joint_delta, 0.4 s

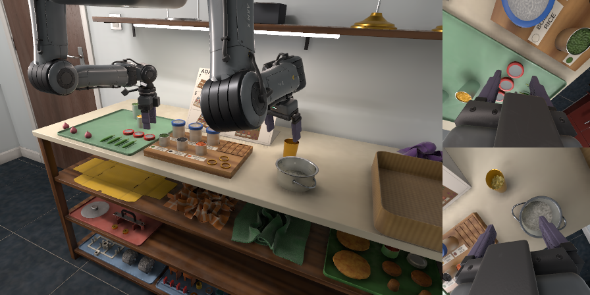R joints -29 13 14 124 -43 -74 64, 315 -337 958, 32 -13 -94, -39 -92 0, 94. L joints -16 0 2 104 -26 -89 -47, 330 225 875, 0 0 -100, -94 -33 0, 63. Torso joints 617. Base. Camera -516 -498 1289, 82 38 -43, 43 -90 3

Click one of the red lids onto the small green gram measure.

R500501499500501500500500 L503519496464500537498500 B500500500
